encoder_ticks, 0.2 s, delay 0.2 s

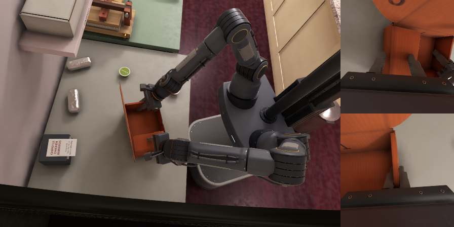R joints -21 41 -22 104 -66 10 68, 585 -188 21, 56 -4 -83, -6 -100 1, 8. L joints -7 45 11 84 -13 36 20, 590 22 77, 28 -40 -87, -6 -92 40, 51. Torso joints 395. Base. Camera 739 267 1027, -26 -35 -90, -94 29 15
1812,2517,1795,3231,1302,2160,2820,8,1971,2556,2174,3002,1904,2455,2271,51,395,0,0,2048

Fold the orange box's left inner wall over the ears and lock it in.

1770,2549,1730,3232,1279,2119,2876,0,1794,2593,2025,2962,1772,2527,2411,51,393,0,0,2048
